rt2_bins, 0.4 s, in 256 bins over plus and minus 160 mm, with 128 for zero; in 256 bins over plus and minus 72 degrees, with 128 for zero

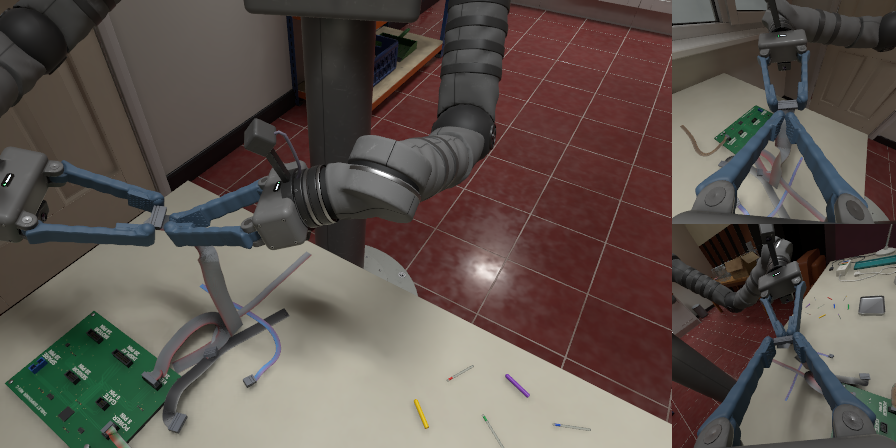R 576 -131 218, -20 93 -31, 98 15 -16, 28. L 575 -91 206, 9 -93 -35, -99 -7 -9, 0. Camera 913 159 593, -69 -13 -71, -17 98 -1

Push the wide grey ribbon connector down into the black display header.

0 129 136 138 128 128 128 253 127 125 124 128 128 128 255
